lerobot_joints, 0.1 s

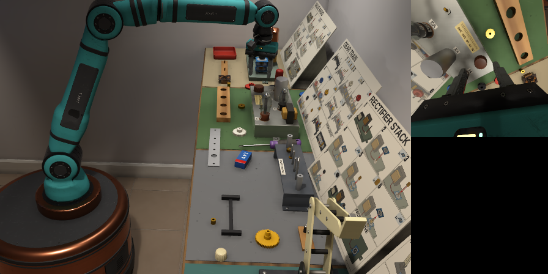R joints 12 17 77 0 86 -62, 813 -166 971, 0 0 -100, -76 65 0, 59. Camera 68 -1564 1626, 30 80 -51, 94 -35 1
{"j1.pos": 12.5, "j2.pos": 17.0, "j3.pos": 77.4, "j4.pos": 0.0, "j5.pos": 85.5, "j6.pos": -61.6, "grip.pos": 54}

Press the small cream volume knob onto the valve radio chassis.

{"j1.pos": 15.6, "j2.pos": 15.9, "j3.pos": 73.6, "j4.pos": 0.0, "j5.pos": 90.4, "j6.pos": -67.0, "grip.pos": 54}
